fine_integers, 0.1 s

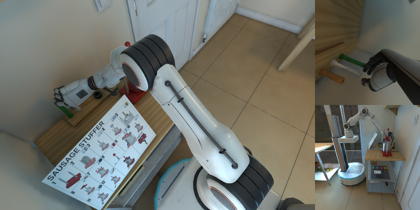R 860 98 937, 91 19 -36, -21 98 -1, 22, tips 21 45 177, 33 88 178, 9 88 178, -14 57 94, -30 56 85. Base. Camera 162 152 1614, 36 -37 -86, -77 -63 -5
86017,9806,93701,-2128,19261,1302,2176,2135,4474,17684,3329,8778,17807,866,8783,17808,-1376,5708,9371,-3032,5574,8458,0,0,0

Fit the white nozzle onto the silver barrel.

85949,9533,93068,-1893,19307,1174,2191,2103,4430,17698,3329,8796,17813,893,8870,17762,-1378,5710,9373,-2993,5616,8458,-1,1,0
